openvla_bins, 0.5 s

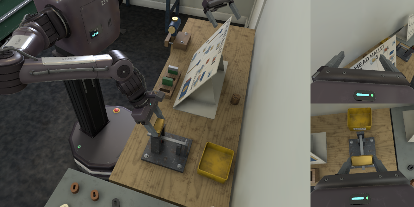R 10 80 893, 44 70 56, -33 71 -62, 64. L 305 -356 1062, 42 89 -18, -89 37 -27, 110. Base. Camera 878, 0 -66 -75

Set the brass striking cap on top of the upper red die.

129 128 129 128 128 128 173 128 128 128 128 128 128 255 128 128 128
